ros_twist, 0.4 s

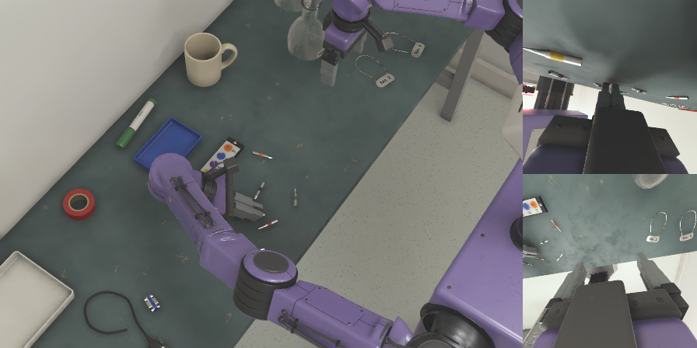R 526 -250 195, 0 0 -100, 0 -100 0, 94. L 524 46 18, -61 -46 -64, 60 -80 0, 6. Camera 67 748 1546, 28 -44 -86, -82 -57 3

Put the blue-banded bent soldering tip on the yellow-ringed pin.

right_twist: {linear: {x: 0.000, y: 0.000, z: 0.000}, angular: {x: 0.00, y: 0.00, z: 0.00}}
right_gripper: {position: 0.094}
left_twist: {linear: {x: 0.030, y: -0.008, z: 0.061}, angular: {x: 0.14, y: -0.38, z: -0.12}}
left_gripper: {position: 0.000}
